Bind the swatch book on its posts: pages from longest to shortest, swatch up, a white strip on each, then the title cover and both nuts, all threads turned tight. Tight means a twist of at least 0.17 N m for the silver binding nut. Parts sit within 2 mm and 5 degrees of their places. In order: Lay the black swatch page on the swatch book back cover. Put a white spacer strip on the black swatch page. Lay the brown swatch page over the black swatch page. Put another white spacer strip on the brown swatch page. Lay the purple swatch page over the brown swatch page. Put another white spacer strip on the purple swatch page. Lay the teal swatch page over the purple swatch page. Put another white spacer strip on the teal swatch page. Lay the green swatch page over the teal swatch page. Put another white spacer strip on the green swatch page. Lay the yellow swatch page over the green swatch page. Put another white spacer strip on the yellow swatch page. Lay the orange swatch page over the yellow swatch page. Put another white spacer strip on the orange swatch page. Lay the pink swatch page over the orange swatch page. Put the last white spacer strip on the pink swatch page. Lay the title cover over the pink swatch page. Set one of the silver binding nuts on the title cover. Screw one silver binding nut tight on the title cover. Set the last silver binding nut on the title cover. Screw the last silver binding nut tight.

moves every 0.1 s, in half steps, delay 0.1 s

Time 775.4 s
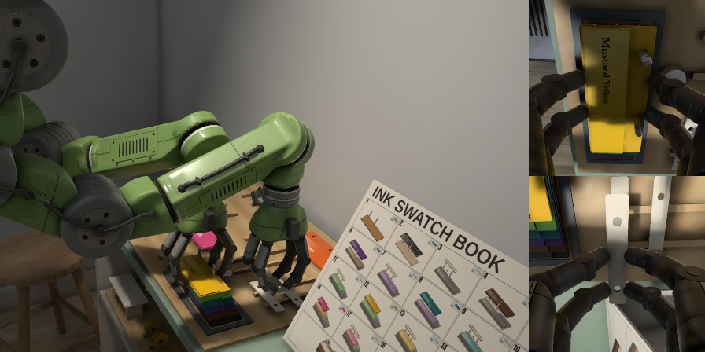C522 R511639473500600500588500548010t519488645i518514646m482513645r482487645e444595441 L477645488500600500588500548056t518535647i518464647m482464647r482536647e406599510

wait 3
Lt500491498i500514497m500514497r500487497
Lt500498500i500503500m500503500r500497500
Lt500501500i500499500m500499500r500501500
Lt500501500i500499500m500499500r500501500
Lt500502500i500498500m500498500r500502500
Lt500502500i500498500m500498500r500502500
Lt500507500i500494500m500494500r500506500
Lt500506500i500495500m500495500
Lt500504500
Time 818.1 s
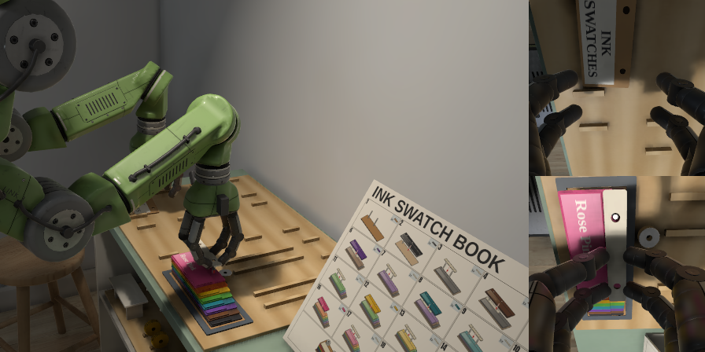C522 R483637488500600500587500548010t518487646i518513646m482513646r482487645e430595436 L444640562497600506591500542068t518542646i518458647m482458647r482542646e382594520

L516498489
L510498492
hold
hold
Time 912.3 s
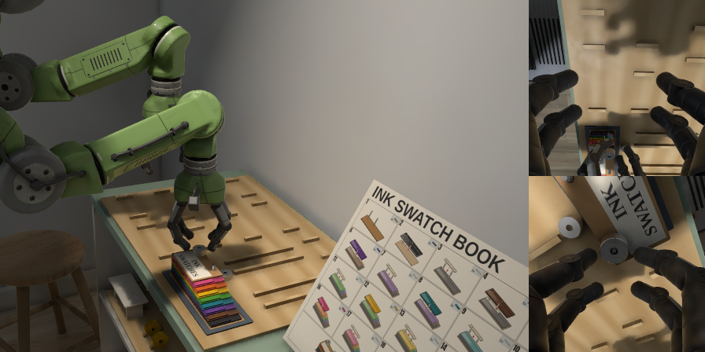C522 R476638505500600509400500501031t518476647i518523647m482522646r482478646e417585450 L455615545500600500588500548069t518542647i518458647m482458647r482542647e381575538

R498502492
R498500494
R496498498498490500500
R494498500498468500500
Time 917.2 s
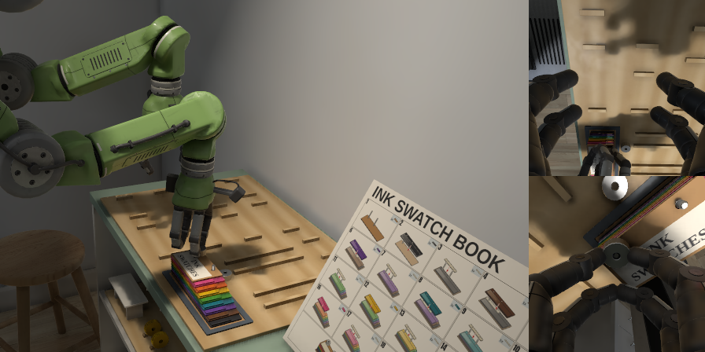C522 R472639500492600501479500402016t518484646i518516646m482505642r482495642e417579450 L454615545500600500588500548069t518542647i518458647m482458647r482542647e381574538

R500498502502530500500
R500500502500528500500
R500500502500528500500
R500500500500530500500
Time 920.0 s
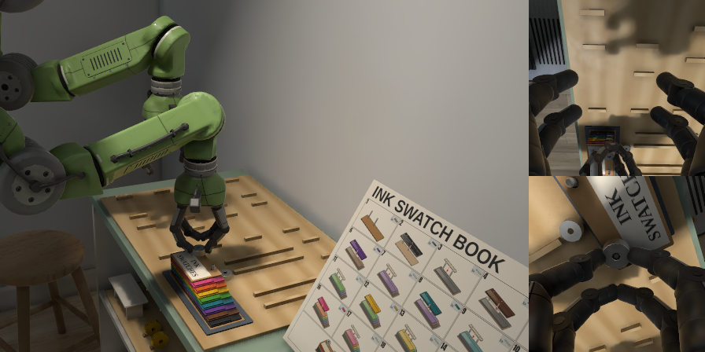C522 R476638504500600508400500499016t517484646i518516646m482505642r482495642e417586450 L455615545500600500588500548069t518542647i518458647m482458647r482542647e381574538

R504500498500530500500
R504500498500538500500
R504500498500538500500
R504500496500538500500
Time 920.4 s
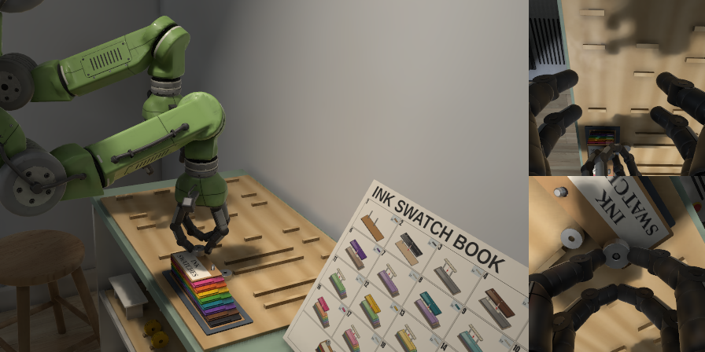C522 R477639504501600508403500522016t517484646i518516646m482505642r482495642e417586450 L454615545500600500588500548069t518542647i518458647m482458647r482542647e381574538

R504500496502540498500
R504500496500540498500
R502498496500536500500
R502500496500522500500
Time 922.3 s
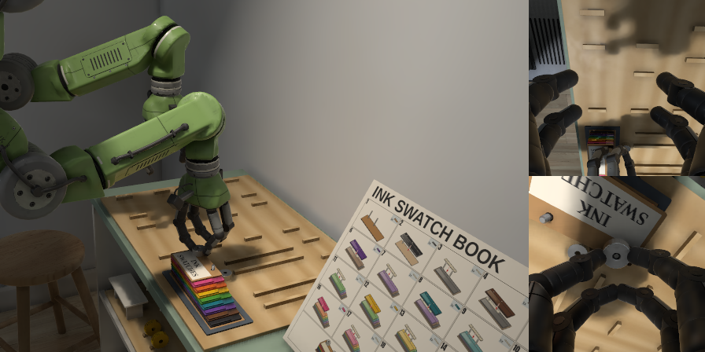C522 R479639503504600507414500551016t517484646i518517646m482505642r482495642e417587450 L454615545500600500588500548069t518542647i518458647m482458647r482542647e381574538

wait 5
R500500498500510498500
R500500496500522498500
R502498496500528500500
R502500496500526500500
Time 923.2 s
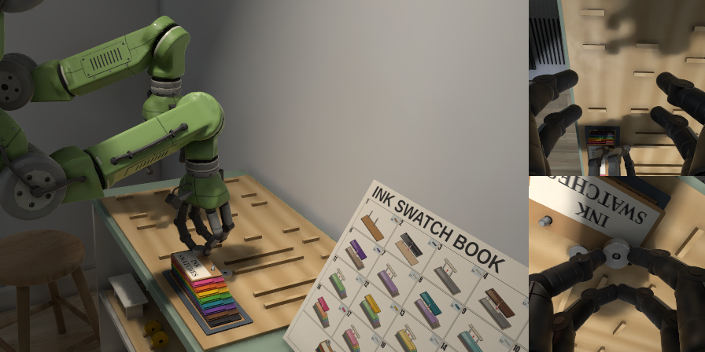C522 R479638503505600506420500560016t517484646i518517646m482505642r482495642e417588450 L454615545500600500588500548069t518542647i518458647m482458647r482542647e381574538

R500500498500516500500i499459474
hold
hold
R500498496500516500500
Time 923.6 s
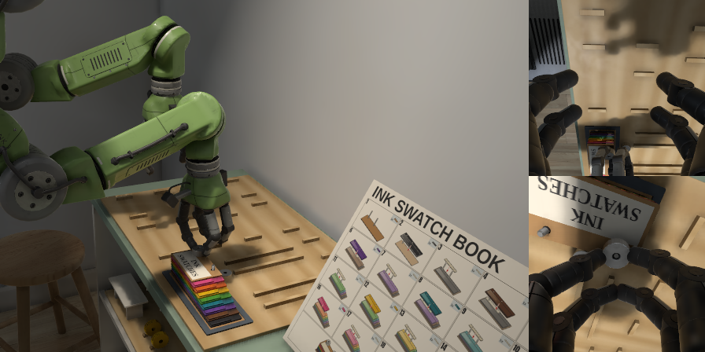C522 R480639503505600506426500567016t517484646i518517646m482505642r482495642e418588451 L455615545500600500588500548069t518542647i518458647m482458647r482542647e381574538

R502498496500530500500
R502500494500536498500
R502498494502536498500
R500498494502538500500i499458474
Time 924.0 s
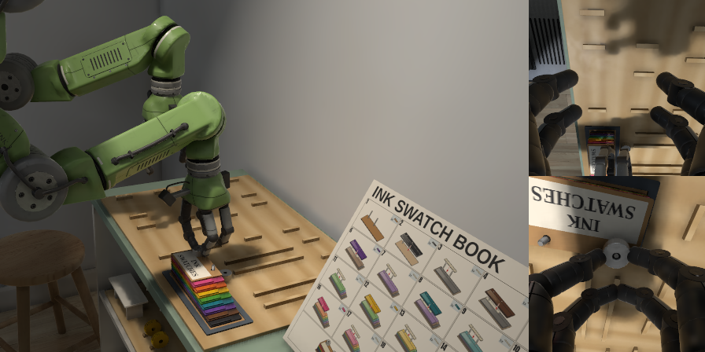C522 R480639502507600505440500580016t517484646i518517646m482505642r482495642e417589450 L454615545500600500588500548069t518542647i518458647m482458647r482542647e381574538

R500500494500538500500i499458474
R500500494500536500500i499458474
R500500494500536500500t502530485i499458474
R500498494500536500500i499458474
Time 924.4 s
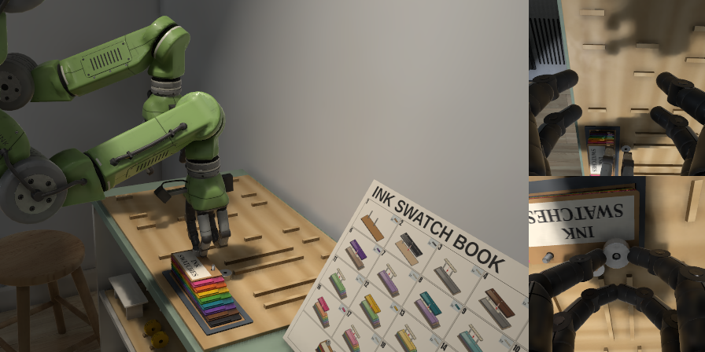C522 R481639501507600503463500593016t517484646i518517646m482505642r482495642e417589450 L455615545500600500588500548069t518542647i518458647m482458647r482542647e381574538

R498498494500534500500i499458474
R498500496500522500500i498458473
R498500498500510500500i498458473
Ri499458473
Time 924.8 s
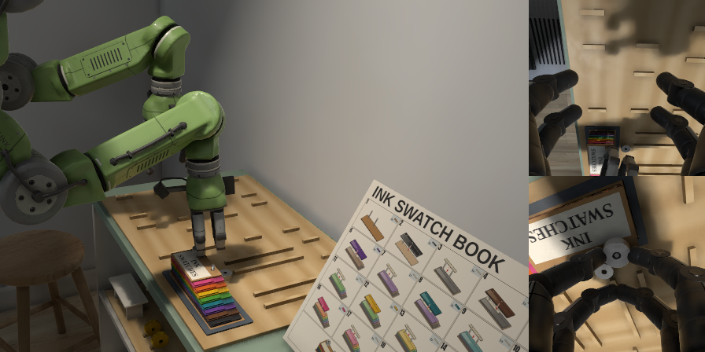C522 R481638500508600501481500598016t518484646i518517646m482505642r482495642e418590451 L455615545500600500588500548069t518542647i518458647m482458647r482542647e381574538

Ri499458473
Ri499458473
Ri499458473
Ri499458473
R498500500500504500500i499458473
R498500498500518500500
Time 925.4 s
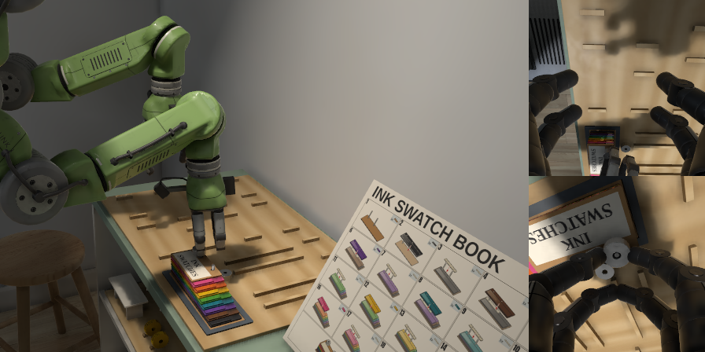C522 R481638500508600501482500598016t519484646i518517646m482505642r482495642e418590451 L455615545500600500588500548069t518542647i518458647m482458647r482542647e381574538

R496500496500530500500
R496498494502538500500
R496500494502540500500
R496500494500542500500
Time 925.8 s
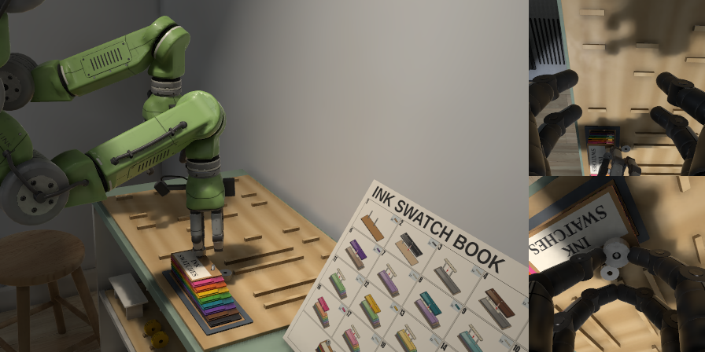C522 R481638499508600500503500600016t518484646i518517646m482505642r482495642e418590451 L455615545500600500588500548069t518542647i518458647m482458647r482542647e381574538

R496500494500538500500
R498500496500524500500
hold
hold
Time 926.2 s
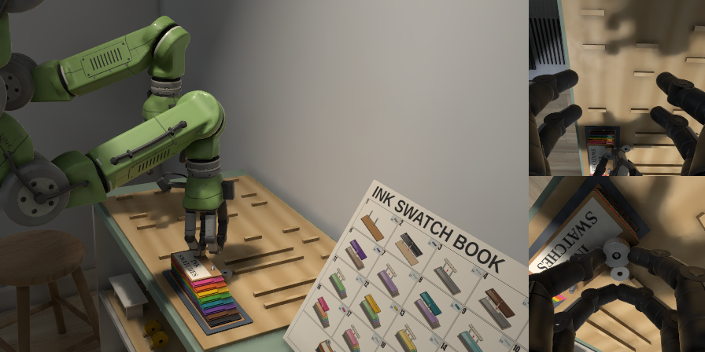C522 R481639498507600498523501597016t518484646i518517646m482505642r482495642e418590451 L455615545500600500588500548069t518542647i518458647m482458647r482542647e381574538

R496498498502512498500
R496498496502524498500
R496500496500530500500
R496500496500528500500
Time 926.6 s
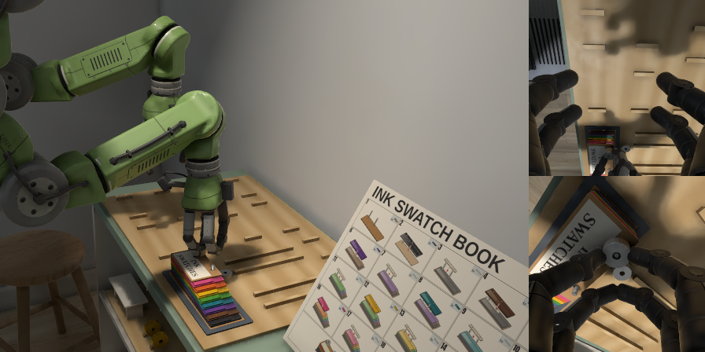C522 R481638498508600497533500595016t518484646i518517646m482505642r482495642e418591451 L455615545500600500588500548069t518542647i518458647m482458647r482542647e381574538

R498500498500518500500
hold
hold
hold
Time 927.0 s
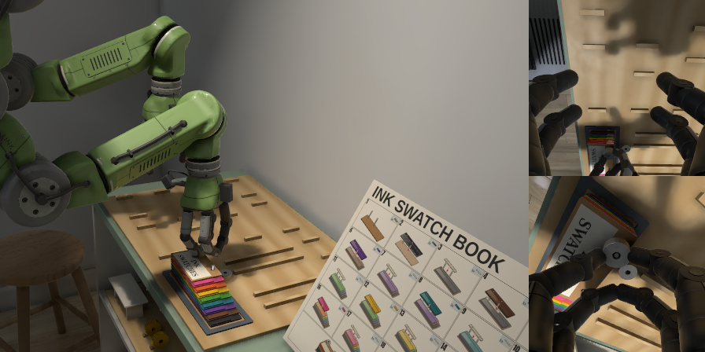C522 R481639497507600496542501591016t518484646i518517646m482505642r482495642e418591451 L455615545500600500588500548069t518542647i518458647m482458647r482542647e381574538

R496498498502512498500
R496498496502524498500
R496500496500530500500
R496500498500528500500
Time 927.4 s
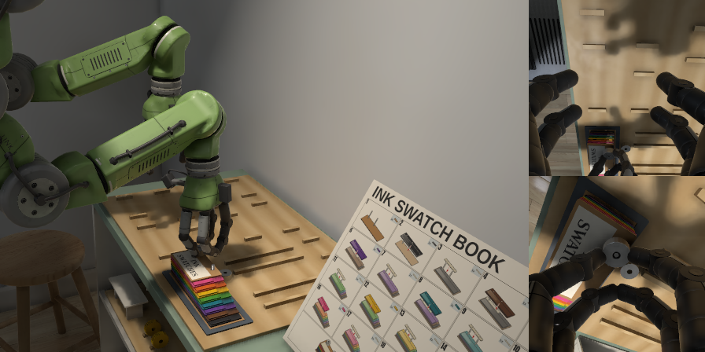C522 R481638497507600496551500586017t518484647i518517646m482505642r482495642e418591451 L455615545500600500588500548069t518542647i518458647m482458647r482542647e381574538

R494500500502518500500
L498500500
hold
hold
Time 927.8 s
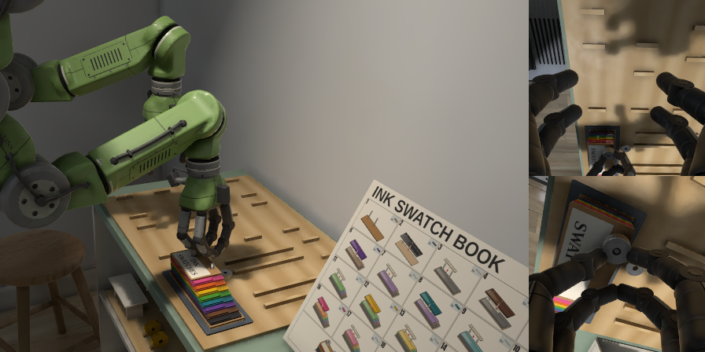C522 R481638496506600495559500580015t518485646i518516646m482505642r482495642e418591451 L455616545500600500588500548069t518542647i518458647m482458647r482542647e381574538

Rt500522489i499467482m500478487r500522487
R496500502t500508497i500488496m500492497r500508497
R496498502t500499500i500500501m500501500r500499500
Rt500499500i500501500
R496496504t500499499i500501499m500501499r500499499e500492500 Le500502500
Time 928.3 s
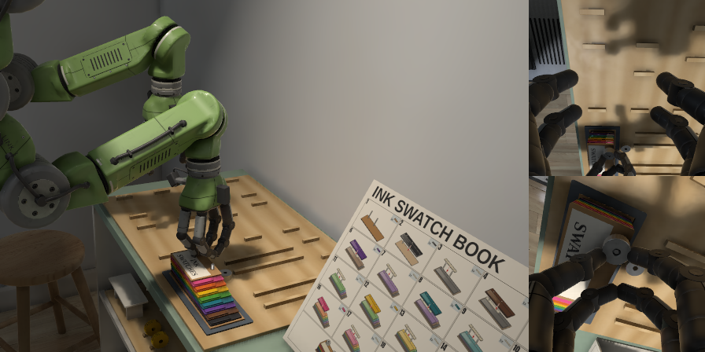C522 R481638496506600496560500580019t518483647i518518647m482507643r482494643e418591451 L455616545500600500588500548069t518542647i518458647m482458647r482542647e381574538

Rt501499499i500502499m500501499r500499499
Rt501496499i500505499m500507501r500493501
R498498500t501494500i500507500m500512503r500488503
Ri500506500m500513504r500487504
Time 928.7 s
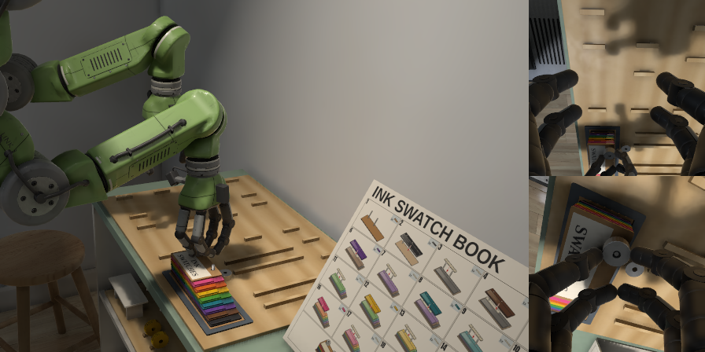C522 R480638497506600496560500580026t519479646i518521646m482510643r482490642e418590451 L454616545500600500588500548069t518542647i518458647m482458647r482542647e381575538

Rt500498500i500502500m500510503r500490503
R498492500m500506502r500494502
R498486500i500499500
R502480500500496500500
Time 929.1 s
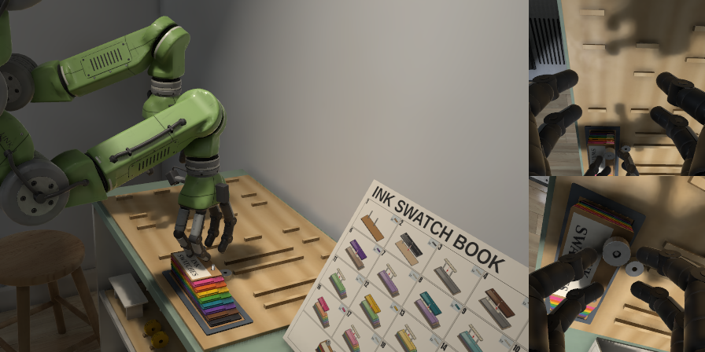C522 R480637497506600496560500580033t519476646i518525646m482522646r482478646e418590451 L455616545500600500588500548069t518542647i518458647m482458647r482542647e381575538

R508476500500488500500m500501500r500499500
R522480503498466500500m500501500r500499500
R536488507500442500500
R546496510500428500500
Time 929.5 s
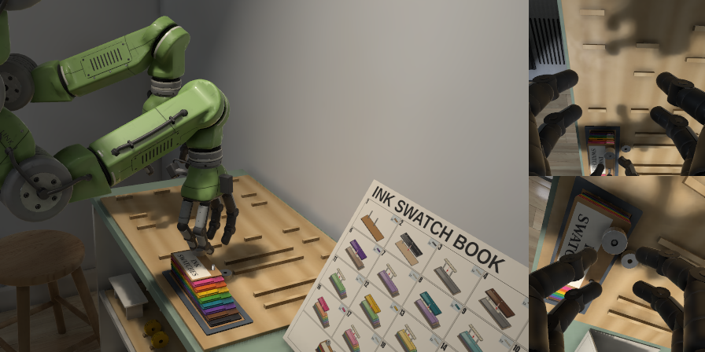C522 R483633497507600496545500589032t519476646i518524646m482523647r482477646e421588453 L454615545500600500588500548069t518542647i518458647m482458647r482542647e381575538

R546504510500426500500
R536518507500426498500
R520530503500424498500
R506532500500426498500
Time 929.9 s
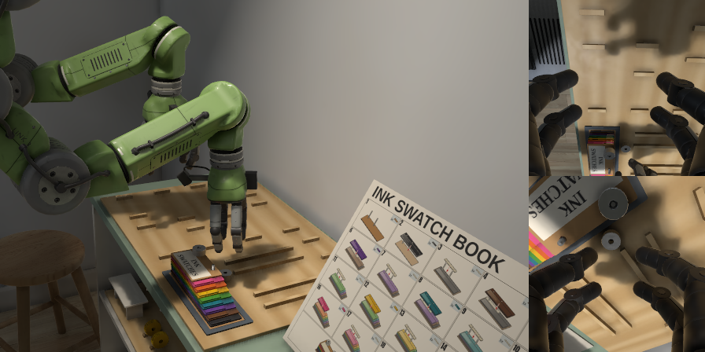C522 R492636499508600500494500600032t519476646i518524646m482523647r482477647e425588456 L455616545500600500588500548069t518542647i518458647m482458647r482542647e381575538

R500528498500430498500
R498524498500452500500
R496518500500474500500
hold
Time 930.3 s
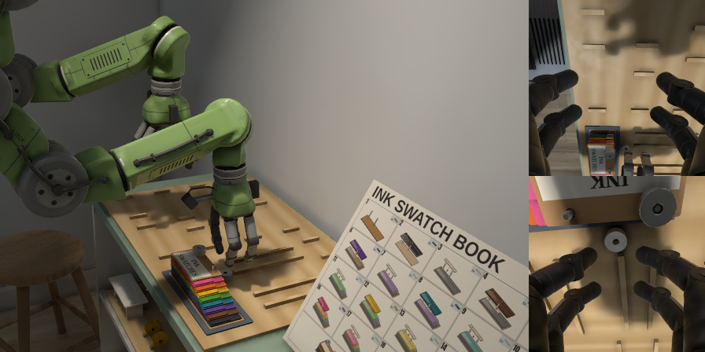C522 R493641499507600503454500589032t519476646i518524646m482523647r482477647e424588455 L454615545500600500588500548069t518542647i518458647m482458647r482542647e381575538

R498502500
hold
hold
R498506500
R500516502
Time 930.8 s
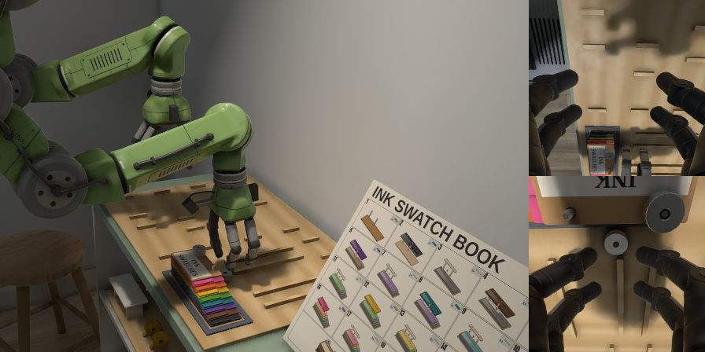C522 R493642499507600504452500587032t519476646i518524646m482523647r482477647e424589455 L455616545500600500588500548069t518542647i518458647m482458647r482542647e381575538

R502524502
R502526502
R500524500
R498518500
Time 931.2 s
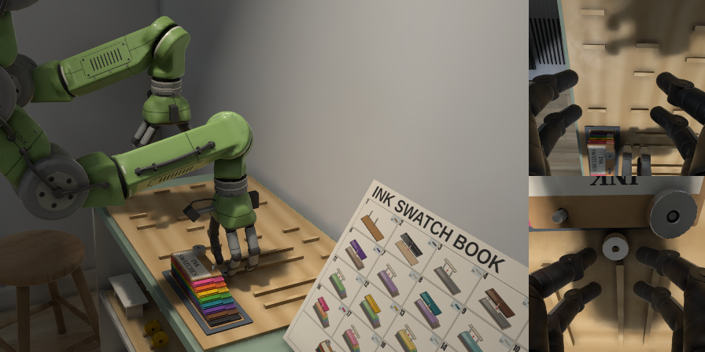C522 R493647500507600504452500588032t519476646i518524646m482523647r482477647e425590455 L455616545500600500588500548069t518542647i518458647m482458647r482542647e381575538

R498512500
R500506500
hold
hold
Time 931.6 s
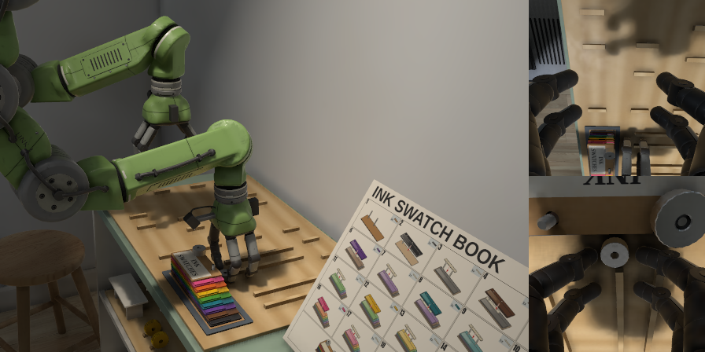C522 R493650500507600504452500588032t519476646i518524646m482523647r482477647e425590455 L455615545500600500588500548069t518542647i518458647m482458647r482542647e381575538

R498500500
hold
hold
Ri500500501
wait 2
Ri500500501
hold
Rt500502500i500497500m500497500r500503500
Rt500508500i500495500m500495500r500505500
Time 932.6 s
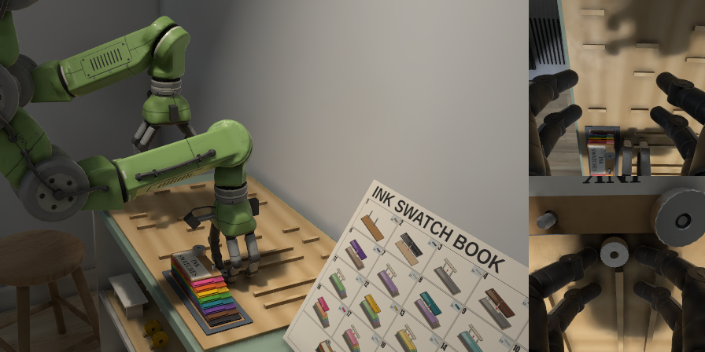C522 R493650500507600504452500588031t519476646i518523647m482523647r482477647e425590455 L454616545500600500588500548069t518542647i518458647m482458647r482542647e381575538

Rt500509500
Rt500504500i500494500m500495500r500505500
Rt500503500m500495500r500505500
Ri500494499
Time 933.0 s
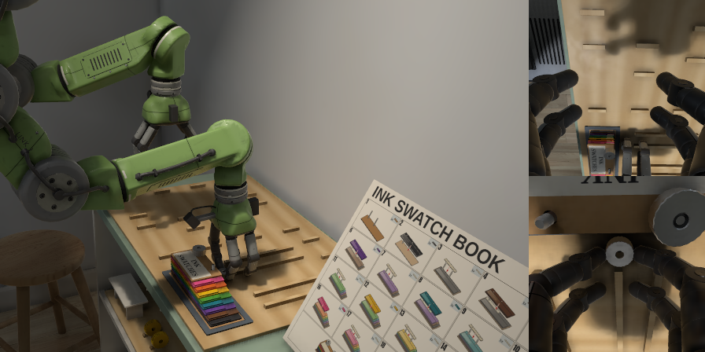C522 R493650500507600504452500588022t519483646i518522647m482517647r482483647e425590455 L454616545500600500588500548069t518542647i518458647m482458647r482542647e381575538

Ri500493499
Rt500503499i500492497m500495498r500505498
Rt500508497i500485495m500488495r500512495
Rt500513494i500478491m500482492r500518492
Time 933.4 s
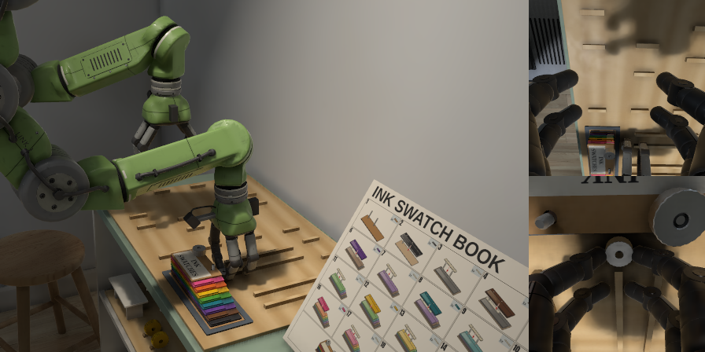C522 R493650500507600504452500588019t519485646i518520647m482511645r482489645e425590455 L454616545500600500588500548069t518542647i518458647m482458647r482542647e381575538

R498498498i500480492
R500490498t500514494i500479492m500489495
R500478498m500488495
R500462498
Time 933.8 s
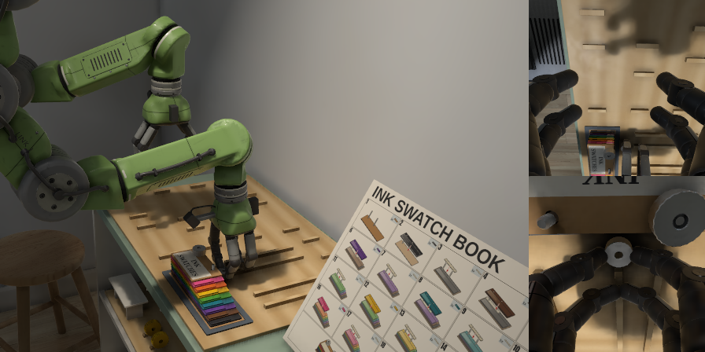C522 R493648500507600504452500587017t519485646i518519646m482507643r482496642e425590455 L455616545500600500588500548069t518542647i518458647m482458647r482542647e381575538

R498456498
R498460500
R498464500500496500500
R498466500500484500500
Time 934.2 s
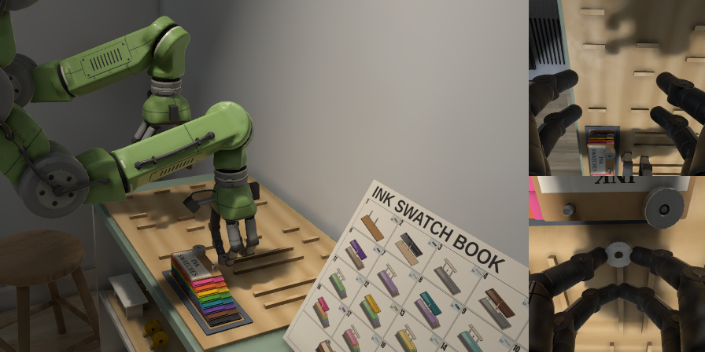C522 R493640500507600504451500587017t519485646i518519646m482507643r482496642e425588455 L454616545500600500588500548069t518542647i518458647m482458647r482542647e381575538

R498466496500464500500
R494466492500432500500
R491470486500406500500
R485482477500392500500
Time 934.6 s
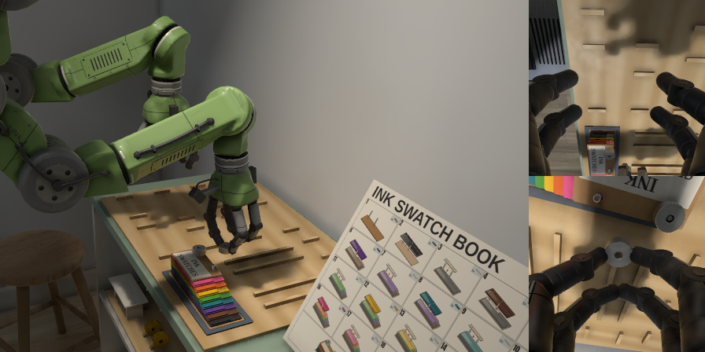C522 R492633498505600507418500558017t519485646i518519646m482507643r482495642e424586454 L455616545500600500588500548069t518542647i518458647m482458647r482542647e381575538

R481490473500390500500
R479496471498388500500
R479498471498388500500
R479500471498388500500
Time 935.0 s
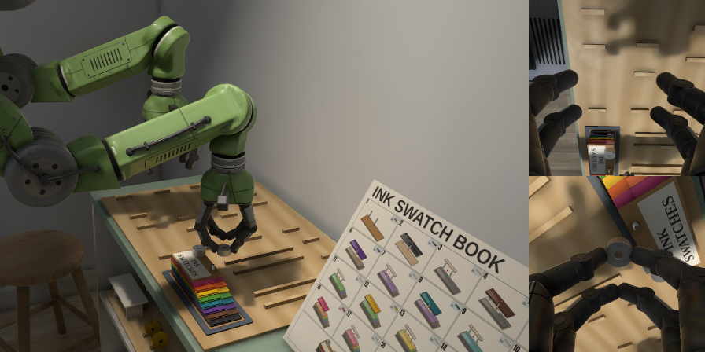C522 R488632493499600508402500482017t519485646i518519646m482507643r482495642e421582452 L455616545500600500588500548069t518542647i518458647m482458647r482542647e381575538

R479500471500390500500
R479500471500390500500
R479498471500390500500
R479498471498390500500
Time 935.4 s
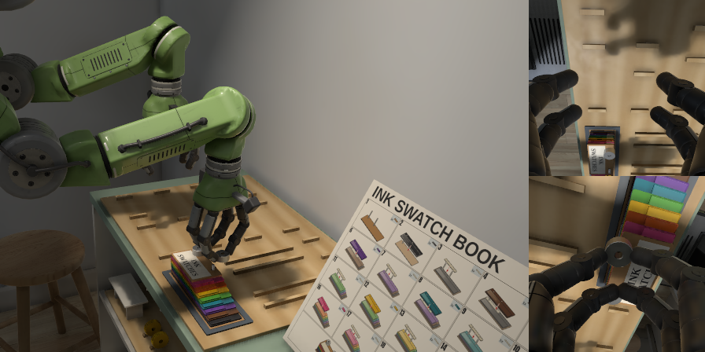C522 R484632487494600505444500417017t519485646i518519646m482507643r482495642e419578451 L455616545500600500588500548069t518542647i518458647m482458647r482542647e381575538

R477500471498390500500
R477502471500388500500
R479502473500388500500
R485504479500390500500
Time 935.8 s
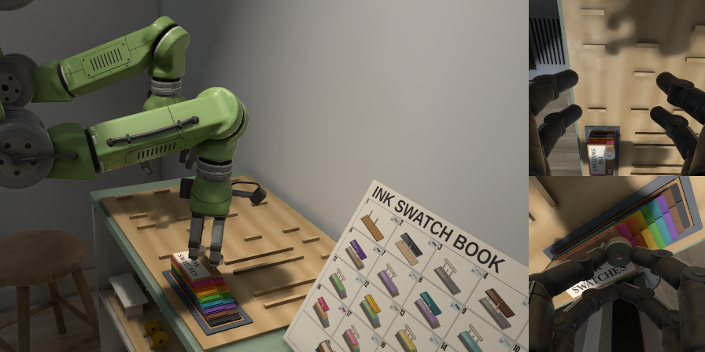C522 R480632481492600499520500402017t519485646i518519646m482507643r482495642e415574449 L455616545500600500588500548069t518542647i518458647m482458647r482542647e381575538

R489506486500396500500
R492508492500414500500
R496506498500438500500
R498502500500468500500
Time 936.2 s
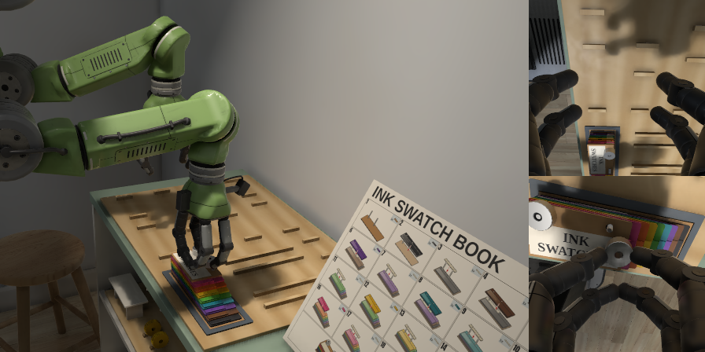C522 R478634479494600494573500432017t519485646i518519646m482507643r482495642e413571448 L455616545500600500588500548069t518542647i518458647m482458647r482542647e381575538

R498500500500488500500
R498498500
hold
hold
R500500504
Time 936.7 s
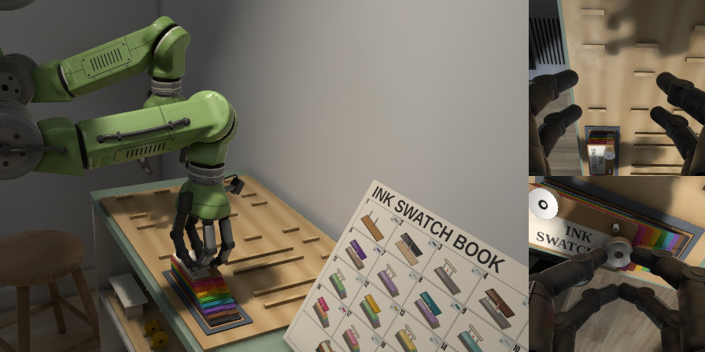C522 R478634479495600494577500436017t519485646i518519646m482507643r482495642e413571448 L455616545500600500588500548069t518542647i518458647m482458647r482542647e381575538

R502500506
R504500508
R504500508
R504500508
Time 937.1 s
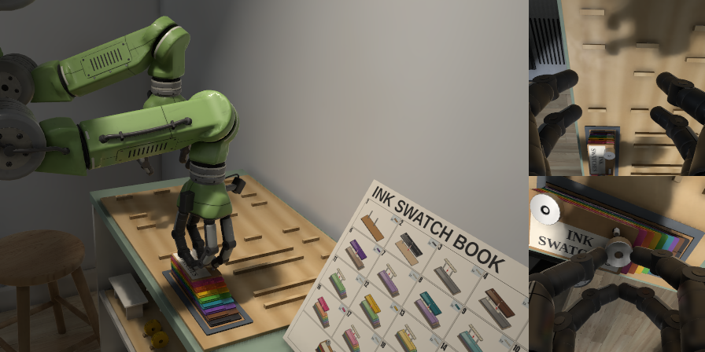C522 R479634480495600494577500436017t519485646i518519646m482507643r482495642e414571449 L455616545500600500588500548069t518542647i518458647m482458647r482542647e381575538

R504500508
R504502508
R502504506
R500504504
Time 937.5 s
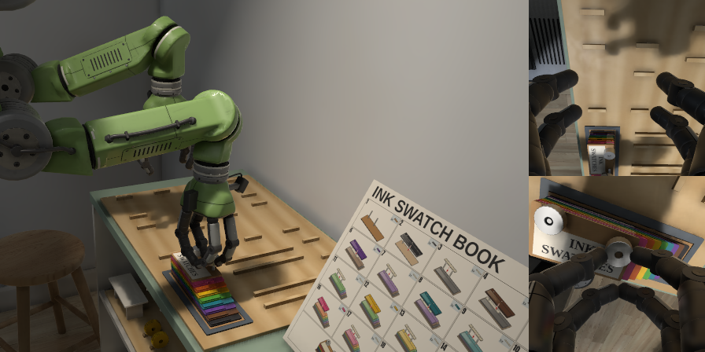C522 R480635482495600494576500436017t519485646i518519646m482507643r482495642e416572449 L455616545500600500588500548069t518542647i518458647m482458647r482542647e381575538

R500504502
R498504500
R498504498
R498506498
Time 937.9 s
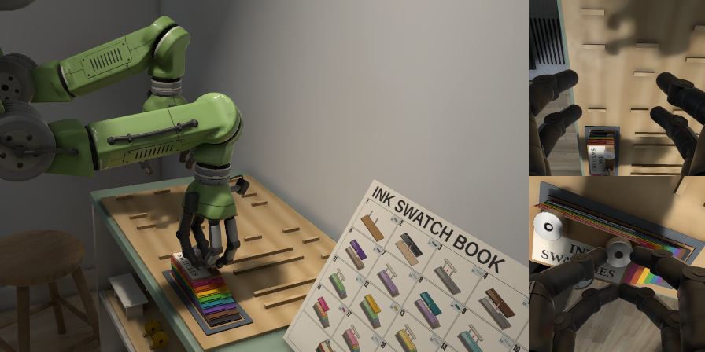C522 R480636482495600494577500436017t519485646i518519646m482507643r482495642e416572449 L455616545500600500588500548069t518542647i518458647m482458647r482542647e381575538

R498506500
R498506500
R498504500
R498504500
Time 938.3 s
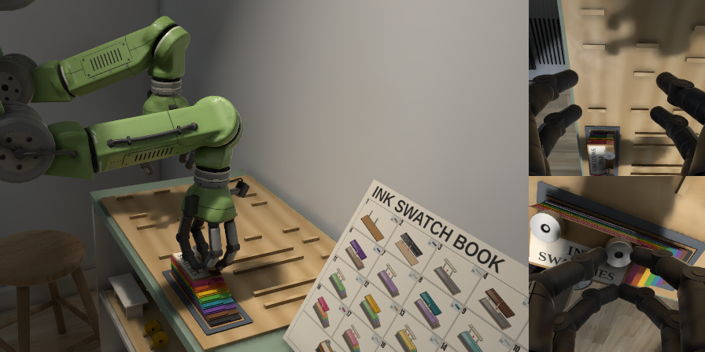C522 R480637482495600494577500436017t519485646i518519646m482507643r482495642e416573449 L455616545500600500588500548069t518542647i518458647m482458647r482542647e381575538

R498502500
R498504500
R498498500
hold
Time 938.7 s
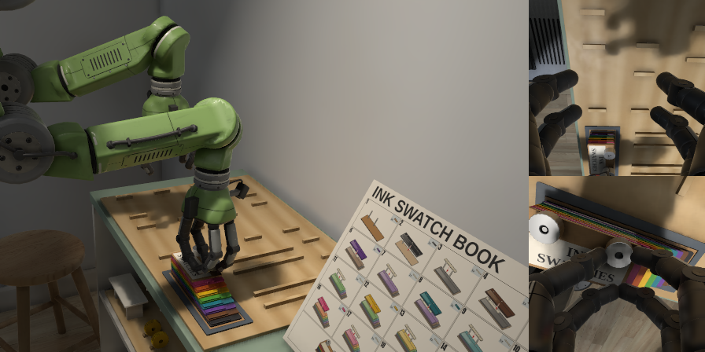C522 R480638482495600494576500436017t519485646i518519646m482507643r482495642e416573449 L454615545500600500588500548069t518542647i518458647m482458647r482542647e381575538

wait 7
Rt500514494i500480493
hold
hold
hold
hold
hold
R498500500500504500500
R496500502500528500500
